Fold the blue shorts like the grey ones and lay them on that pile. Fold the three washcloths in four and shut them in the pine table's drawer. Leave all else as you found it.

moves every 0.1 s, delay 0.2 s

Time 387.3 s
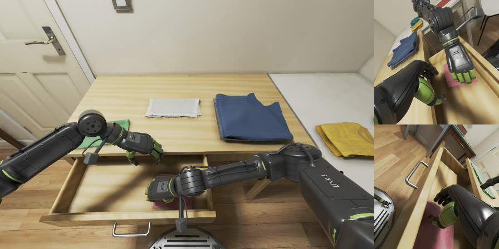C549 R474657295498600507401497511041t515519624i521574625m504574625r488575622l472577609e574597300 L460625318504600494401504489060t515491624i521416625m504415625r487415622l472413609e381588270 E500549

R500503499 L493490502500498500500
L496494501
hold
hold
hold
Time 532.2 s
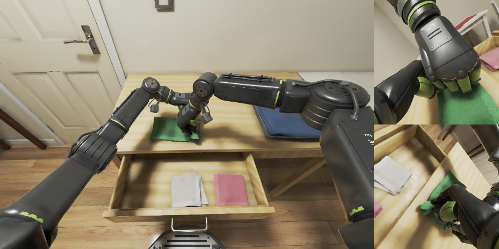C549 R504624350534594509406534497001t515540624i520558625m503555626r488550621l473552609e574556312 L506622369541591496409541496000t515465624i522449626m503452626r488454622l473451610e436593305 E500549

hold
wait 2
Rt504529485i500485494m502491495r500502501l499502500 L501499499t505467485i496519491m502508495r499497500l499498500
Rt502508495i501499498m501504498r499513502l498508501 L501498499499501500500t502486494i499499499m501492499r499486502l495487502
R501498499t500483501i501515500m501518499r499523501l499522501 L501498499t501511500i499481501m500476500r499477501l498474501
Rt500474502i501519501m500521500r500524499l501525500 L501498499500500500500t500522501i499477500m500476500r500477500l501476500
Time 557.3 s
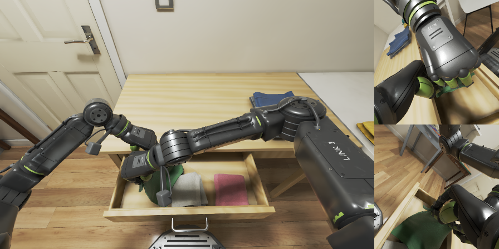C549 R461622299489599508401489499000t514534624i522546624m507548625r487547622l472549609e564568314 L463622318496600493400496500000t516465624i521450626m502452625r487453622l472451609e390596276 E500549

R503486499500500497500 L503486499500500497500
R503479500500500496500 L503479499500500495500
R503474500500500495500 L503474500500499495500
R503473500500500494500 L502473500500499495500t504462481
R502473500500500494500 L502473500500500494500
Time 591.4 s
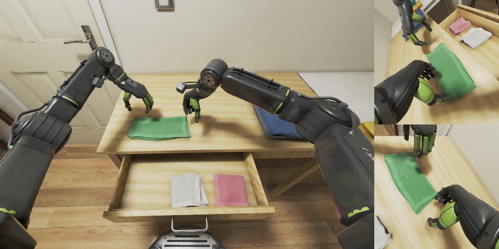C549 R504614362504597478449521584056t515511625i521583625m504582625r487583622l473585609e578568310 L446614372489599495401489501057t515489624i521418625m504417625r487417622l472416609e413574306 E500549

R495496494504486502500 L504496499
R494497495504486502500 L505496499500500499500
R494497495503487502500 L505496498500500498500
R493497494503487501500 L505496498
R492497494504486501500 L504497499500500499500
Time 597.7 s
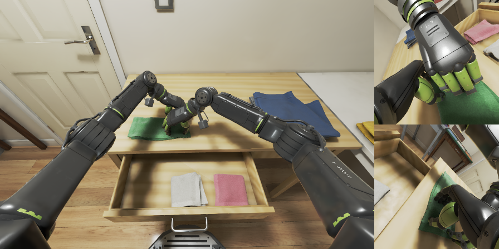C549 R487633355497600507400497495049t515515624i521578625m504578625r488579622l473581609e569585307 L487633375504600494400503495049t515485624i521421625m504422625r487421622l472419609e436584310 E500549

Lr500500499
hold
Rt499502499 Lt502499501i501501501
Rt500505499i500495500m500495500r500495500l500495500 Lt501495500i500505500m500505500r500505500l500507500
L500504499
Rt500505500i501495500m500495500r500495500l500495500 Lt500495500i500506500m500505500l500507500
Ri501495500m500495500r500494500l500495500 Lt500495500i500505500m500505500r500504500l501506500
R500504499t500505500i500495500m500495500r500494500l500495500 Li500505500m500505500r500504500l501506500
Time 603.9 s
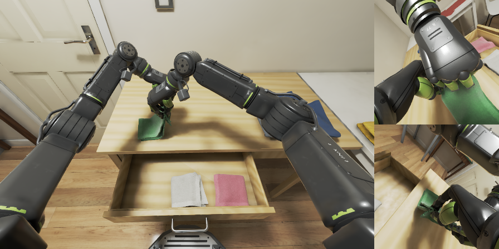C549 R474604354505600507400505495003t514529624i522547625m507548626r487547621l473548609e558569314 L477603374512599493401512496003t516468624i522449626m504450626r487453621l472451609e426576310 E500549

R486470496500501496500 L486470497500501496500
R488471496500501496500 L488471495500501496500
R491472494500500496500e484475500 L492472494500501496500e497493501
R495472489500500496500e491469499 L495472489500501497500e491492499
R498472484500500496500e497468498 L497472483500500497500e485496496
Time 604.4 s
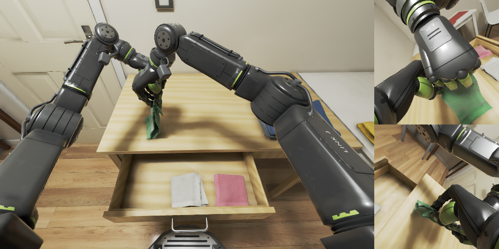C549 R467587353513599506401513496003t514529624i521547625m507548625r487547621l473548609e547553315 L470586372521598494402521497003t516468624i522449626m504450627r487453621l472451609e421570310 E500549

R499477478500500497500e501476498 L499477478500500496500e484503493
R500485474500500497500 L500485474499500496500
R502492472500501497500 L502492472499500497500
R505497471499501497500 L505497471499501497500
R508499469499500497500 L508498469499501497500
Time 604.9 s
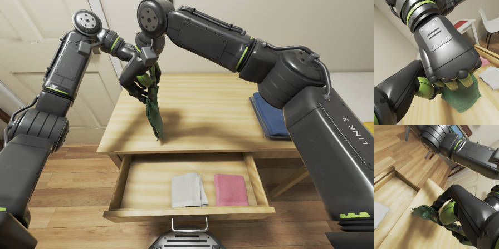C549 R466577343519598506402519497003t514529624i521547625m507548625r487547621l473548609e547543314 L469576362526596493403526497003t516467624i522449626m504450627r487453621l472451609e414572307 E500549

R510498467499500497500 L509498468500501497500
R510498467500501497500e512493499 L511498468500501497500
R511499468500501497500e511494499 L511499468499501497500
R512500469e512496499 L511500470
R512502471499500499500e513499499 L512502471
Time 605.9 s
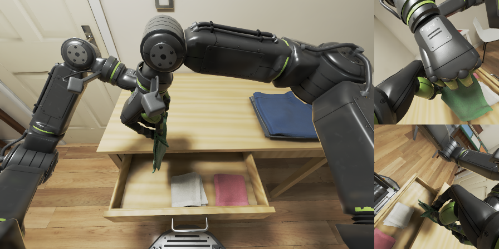C549 R477580311525597506403525498003t514529624i521547624m507547625r487547621l473548609e562539314 L480580330532594492405532499003t516467624i522449626m504450627r487453621l472451609e403588295 E500549

R512519485 L512519485
R510522488 L511522489
R510525490 L510525491
R508525492 L509525492
R507525494 L507524494
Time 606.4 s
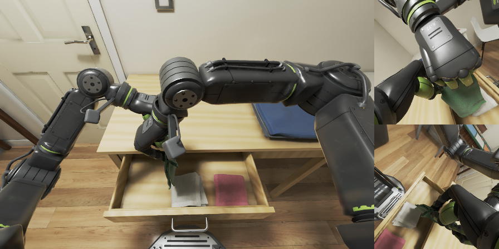C549 R484594302525597506403525498003t514529624i521547624m507547625r487547621l473548609e569549314 L486593321532594492405532499003t516467624i522449626m504450627r487453621l472451609e402598288 E500549

R506520496 L505520497
R504514498 L504514498
R502507499 L503507499
R501502499
hold
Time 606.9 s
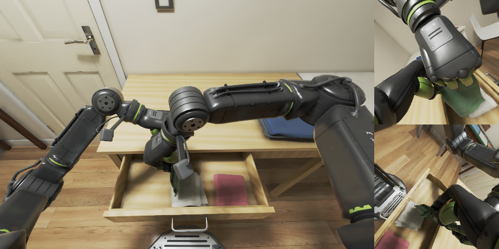C549 R486604301526597505403526498003t514529624i521547624m507547625r487547621l473548609e571554314 L489603320532594492405532499003t516467624i522449626m504450627r487453621l472451609e403602284 E500549

L500499499
hold
hold
hold
hold
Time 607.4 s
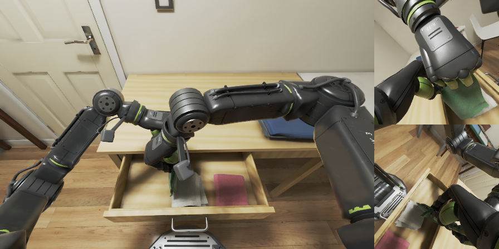C549 R486604301525597505403526498003t514529624i521547624m507547625r487547621l473548609e571555314 L489603320532594492405532499003t516467624i522449626m504450627r487453621l472451609e403603284 E500549

hold
hold
hold
hold
hold
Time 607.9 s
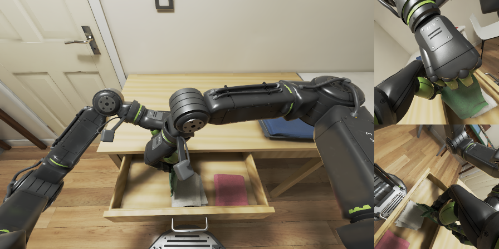C549 R486604301525597505403526498003t514529624i521547624m507547625r487547621l473548609e571555314 L489603320532594492405532499003t516467624i522449626m504450627r487453621l472451609e403603284 E500549

R501504499 L501504499
R502510498 L501510499501500499500
R502515498 L501515499
R501518498501500499500 L501518499
R500520498 L500520499
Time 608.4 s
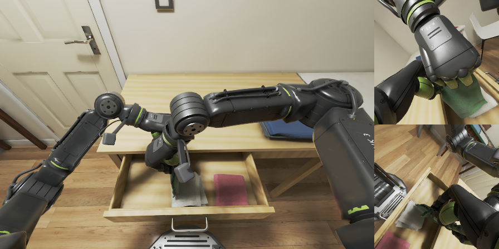C549 R486607301525597505403526498003t514529624i521547624m507547625r487547621l473548609e572556313 L489606320533594493405533499003t516467624i522449626m504450627r487453621l472451609e403604282 E500549

R497520498500500501500 L497520499500500501500
R493517498 L493517499500499502500
R489514498500500502500e491508501 L489514498501499502500
R485510498 L485509499501500502500
R482507498501500502500 L481506499500500502500
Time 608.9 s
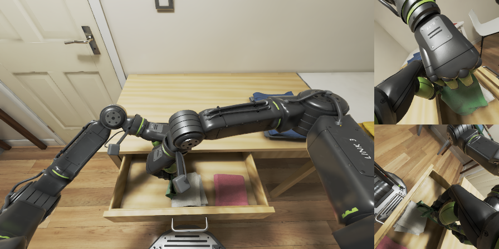C549 R484617301525597506403525498003t514529624i521547624m507547625r487547621l473548609e570563313 L487617320531595493405531498003t516467624i522449626m504450627r487453621l472451609e401607277 E500549

R480504498501500503500 L480505499500500502500
R480504499500500503500 L480505499500500503500
R480505499500500503500 L481505499500500503500
R481505498500500503500 L481505499500500503500t504462482
R483505498500501503500 L483505499500500503500
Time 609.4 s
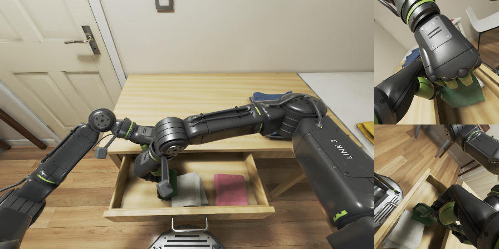C549 R473621301521598506402521498003t514529624i521547625m507547625r487547621l473548609e562566314 L476620320527596493404527498003t516467624i522449626m504450627r487453621l472451609e395605272 E500549

R486504499 L485505499
R489503499501500502500 L489503499500501502500
R492502499 L493502499
R497501499500500501500 L497501500
hold
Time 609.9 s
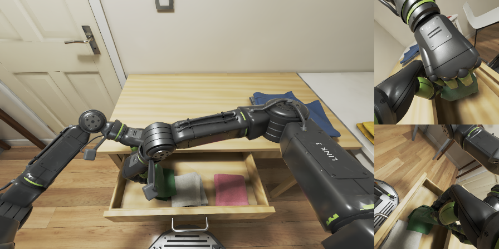C549 R465624300517598507401517499003t514529624i521547625m507548625r487547621l473548609e556569314 L468623319523597493403523499003t516467624i522449626m504450627r487453621l472451609e391603269 E500549

R501499499
hold
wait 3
R497499499 L497498499501499501500
R493499499500500501500 L492498499501499502500
R489499498500500502500 L488499499500500503500
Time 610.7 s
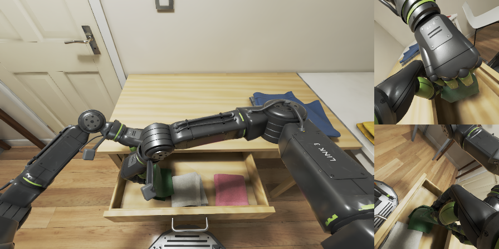C549 R464624300516598506401516499003t514529624i521547625m507548625r487547621l473548609e555570314 L467624319523597493403523499003t516467624i522449626m504450627r487453621l472451609e390603268 E500549

R486500498500500503500 L487500499500500503500
R486501499501500503500 L487501499500500503500
R487503499501500503500 L487502499500500503500
R488505498500500503500 L487504499
R489507498 L488507499500500502500
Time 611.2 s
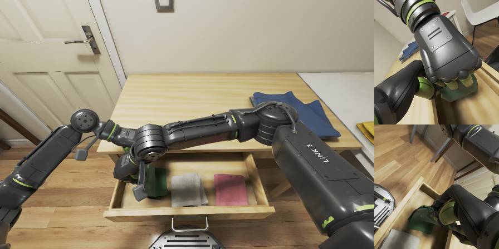C549 R458625300513599507401513499003t514529624i522547625m507548626r487547621l473548609e550572314 L460624319519598494402518498003t516467624i522449626m504450627r487453621l472451609e387600266 E500549

R490508498500500502500 L490509498501500503500
R492509498500500503500 L492509498
R494507498e496515495 L494507499500500502500
R496505499e497515495 L496505499
R498502499501500501500e498509497
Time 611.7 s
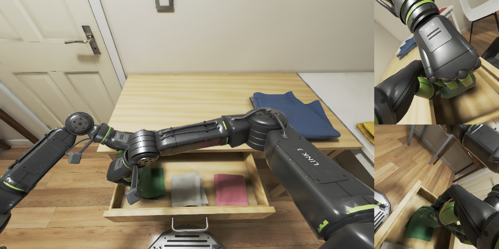C549 R451629300509599507400509499003t514529624i522547625m507548626r487547621l473548609e546576312 L454629319515599495401515498003t516467624i522449626m504450627r487453621l472451609e385599263 E500549

L500500500
R501499499
hold
hold
hold
R505498499500500499500 L505498499
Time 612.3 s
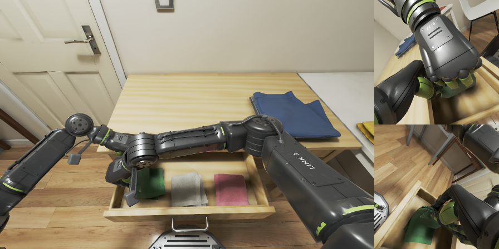C549 R450631300507599507400507499003t514529624i522547625m507548626r487547621l473548609e545580311 L452630319514599494401513498003t516467624i522449626m504450627r487453621l472451609e384599263 E500549

R509498499 L509497499500500499500
R512496499500500498500 L512496499500500498500
R514495499499500498500 L514495499500500498500
R515494499499500498500 L515495499500500497500
R515495499500500497500 L515494499500500497500
R514494499500500497500 L514493499500500497500
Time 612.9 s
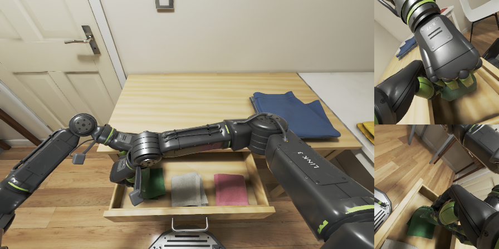C549 R455630300510599506401510498003t514529624i522547625m507548626r487547621l473548609e550578312 L458629319516598494401516498003t516467624i522449626m504450627r487453621l472451609e387601265 E500549

R513493499500500497500 L514493499500500498500
R513492499500500497500 L513492499500500498500
R513492499500500497500 L513491500500500497500
R513491499499500497500 L512490499500500497500
R512490499499500497500 L512489499500500497500
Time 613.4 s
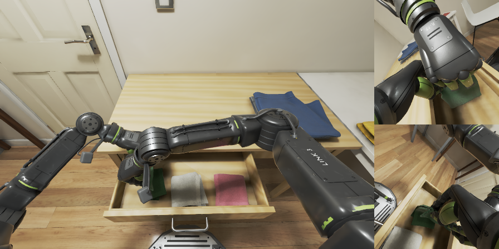C549 R462626300515599507401516499003t514529624i522547625m507548626r487547621l473548609e554575313 L465625319521598494402521498003t516467624i522449626m504450627r487453621l472451609e390603267 E500549

R511489499500500497500 L511489499500500497500
R509490499 L509490499500500497500
R507492499500500498500 L507492499
R505494499 L505493499500500499500
R503496499500500499500 L503496499
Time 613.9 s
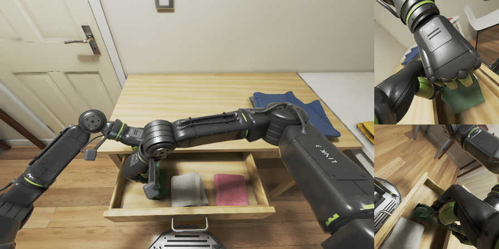C549 R468622300520598506402520498003t514529624i522547625m507548625r487547621l473548609e556571314 L471620319527596493404527498003t516467624i522449626m504449627r487453621l472451609e391603269 E500549

hold
hold
hold
hold
hold
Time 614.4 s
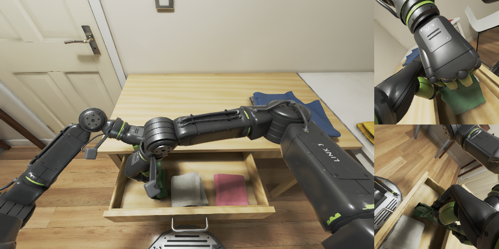C549 R469620300521598506402521498003t514529624i521547625m507548625r487547621l473548609e557570314 L472619319527596493404527498003t516467624i522449626m504449627r487453621l472451609e392603270 E500549

R500499499
R497502498500500501500 L498502500
R494505498501500502500 L494505500500500501500
R490508499501500502500 L490508500500500503500i496524488
R487510499500500503500 L487510500500500503500
R487511499500500504500 L486512499500500503500
R487511498501500504500 L487512499500500504500
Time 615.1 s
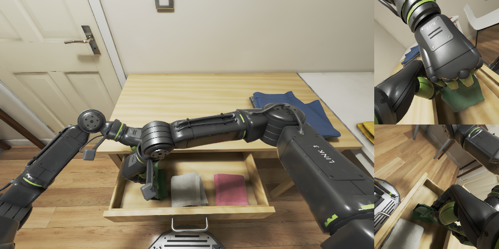C549 R465623300519598506402519499003t514529624i522547625m507548625r487547621l473548609e555572313 L468622319525597493403525498003t516467624i522449626m504449627r487453621l472451609e391603268 E500549

R487512499501500504500 L487511500500500504500
R487512499500500504500 L487511500500500504500
R487512499500500504500 L487512500501500504500
R487511499500500503500 L487512499501500504500
R487511499500500503500 L487512499500500503500
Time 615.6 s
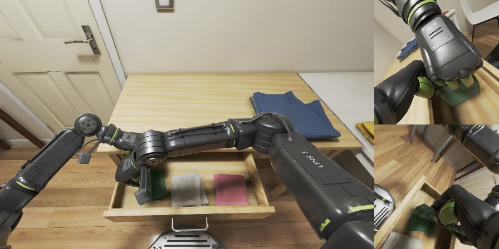C549 R457630300512599507401512498003t514529624i522547625m507548626r487547621l473548609e551578312 L460630319518598493402518498003t516467624i522449626m504449627r487453621l472451609e388602265 E500549

R487512499501500504500 L487511500500500503500
R487512499501500504500 L487511499500500504500
R487512499500500503500e492520490 L487512499500500504500
R485511499500500503500 L486512499
R485511499 L485512500501500502500
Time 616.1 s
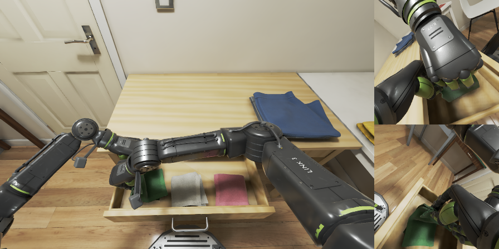C549 R449637300506600507400506498003t514529624i522548625m507548626r487547621l473548609e546584309 L452637319512599493401512498003t516467624i522449626m504449627r487453621l472451609e385601262 E500549

R485512499501501502500 L484512500
R486512499e487514490 L486512499500500501500
R492514499500500499500e489517488 L492514499500500499500
R498516499500500496500e490511491 L498516499500500496500
R503515499500500493500e490503496 L503514500500500493500
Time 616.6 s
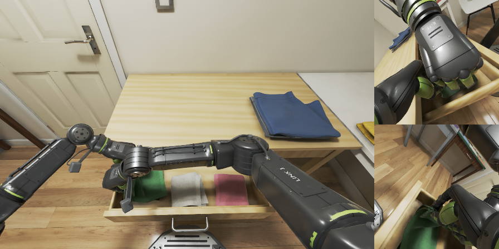C549 R441645300503600507400503499003t514530624i522548625m507548626r487547621l473548609e540592304 L444644319510599494400510498003t516467624i522449626m504450627r487453621l472451609e384600259 E500549

R507512499500500491500e491499498 L507510500500500491500
R512508499500500491500e495502497 L512507499500500491500
R515505499500500491500e499506495 L515504499500500492500
R518503499499500492500e502505498 L517503499500500493500
R518502499499500493500 L517501500499500493500
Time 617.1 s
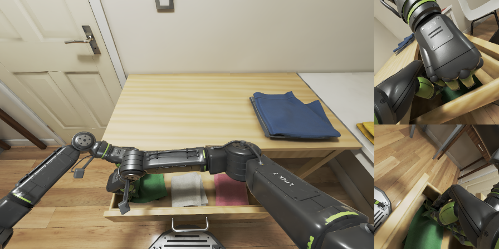C549 R445652300517598507402518499003t514529624i522547625m507548626r487547621l473548609e536595301 L448651319524597493403524498003t516467624i522449626m504449627r487453621l472451609e387604257 E500549

R515500499500500495500 L515500500500500494500
R512499499500500496500 L512499500500500496500
R507499499 L507499499m502515492
R503499499500500499500
R501499499
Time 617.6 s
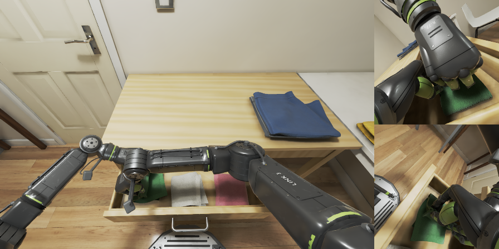C549 R453652300527596506404528499003t514529624i521547625m507547625r487547621l473548609e538596302 L455652319534594492406534498003t516466624i522449626m503449627r487453621l472451609e391609257 E500549

Lm503514492
hold
hold
hold
L501499500
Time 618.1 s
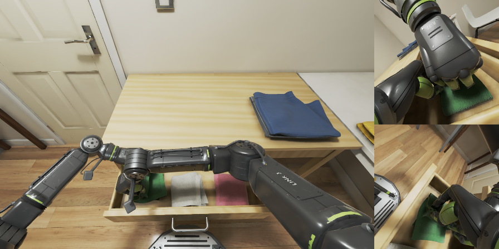C549 R453652300528596506404528498003t514529624i521547625m507547625r487547621l473548609e538596302 L455651319534594492406534498002t516466624i522449626m504449627r487453621l472451609e391609257 E500549

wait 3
R502500500500500499500 L502499500500500499500
R504500500500499498500 L504499501500499498500
R507500501500498497500 L506499501500499497500
R508500501500498497500 L507500501501499497500
R508501501500499497500 L506500501501498497500
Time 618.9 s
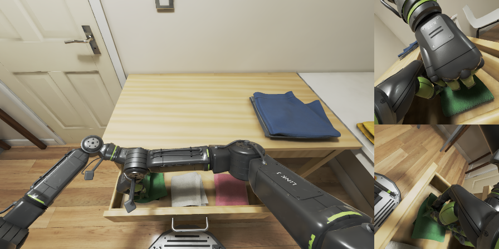C549 R454653300529595506404529497003t514529624i521547625m507547625r487547621l473548609e538595302 L457652320536593492407536497002t516466624i522449626m504449627r487453621l472451609e391609257 E500549

R507501501500499497500 L505500501500498497500
R505500501500499498500 L505500501500499498500
R504499500500499498500 L504499501500500498500
R503499500 L502499500500500499500
L501499500
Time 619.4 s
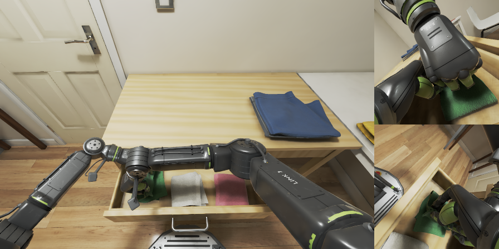C549 R457653302534594507406534495003t514529624i521547625m507547625r487547621l473548609e539595303 L459652321540591494409540496002t516466624i522449626m504449627r487453621l473452609e393611257 E500549

hold
hold
Rt504533486i497485492m498492495r500503501l499503500 Lt503467485i496520491m501511493r500497501l498497501
Rt502515495i499503499m498506499r499514502l497513502 Lt501486494i498501498m500494498r499485502l497489502
Rt501494500i500523502m498522501r499525501l498525501 Lt499510500i499480501m500483499r499476501l498473501
Rt501485501i500528501m500524501r500525500l500523500 L501498501t499520500i500475499m500473500r500475501l500472500
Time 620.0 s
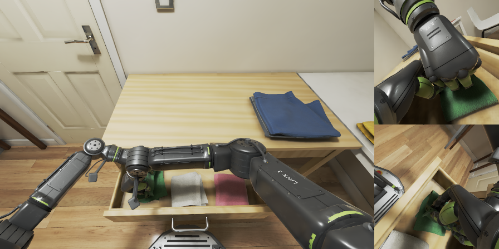C549 R458653302534594507406535495003t514529624i522548625m504548625r487549622l472550609e539594303 L459652321541591494409541496003t516466624i523448626m504448627r487451622l473450609e393611256 E500549

Rt501481501i499522499m500519499r501515499l501515499 L501498501499500501500t499524501i499477498m500479498r501486499l502478498
Rt500489501i499513499m500513500r501509499l502509499 Lt500513500i499488498m500489498r501491499l502488497
R500498499t500497500i499505500m500507500l501506499 L501498499t500503500i499497500m500498499l501493498
R500497499501500501500i500501500l501504499
hold
